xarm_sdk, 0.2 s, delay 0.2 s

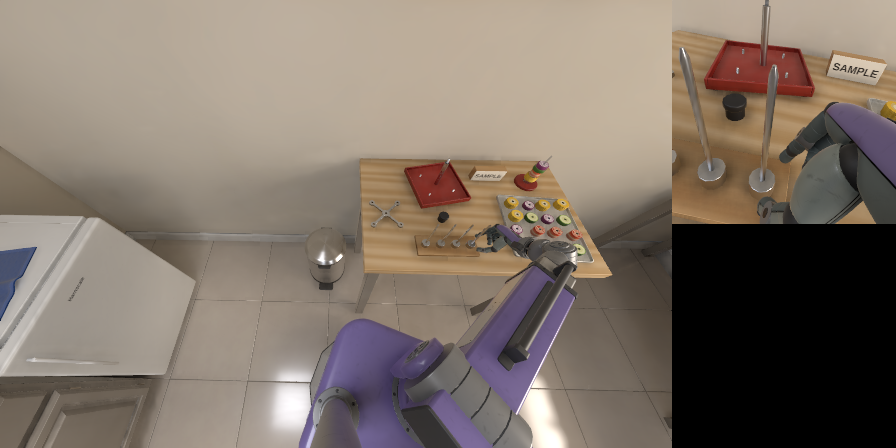R 568 -132 49, -8 48 -87, 98 17 0, 20, tips 15 20 122, 15 75 123, 7 36 87, -8 31 78, -18 32 70. Base. Camera 19 195 811, 49 19 -85, 36 -93 0
arm.set_servo_cartesian([568.0, -132.2, 48.6, 179.9, -29.0, 100.1])
arm.set_gripper_position(187)
arm.move_thumb(15.1, 19.9, 121.9)
arm.move_index(14.9, 74.6, 123.2)
arm.move_middle(6.6, 36.2, 86.9)
arm.move_ring(-8.4, 31.3, 78.2)
arm.move_little(-18.5, 31.9, 70.5)
base.move(0.0, 0.0, 0.0)

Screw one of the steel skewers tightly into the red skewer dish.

arm.set_servo_cartesian([564.8, -118.0, 29.1, 179.9, -29.0, 100.1])
arm.set_gripper_position(136)
arm.move_thumb(15.1, 22.4, 121.8)
arm.move_index(14.9, 71.1, 123.2)
arm.move_middle(6.1, 36.3, 86.8)
arm.move_ring(-8.4, 31.3, 77.6)
arm.move_little(-17.8, 32.2, 70.8)
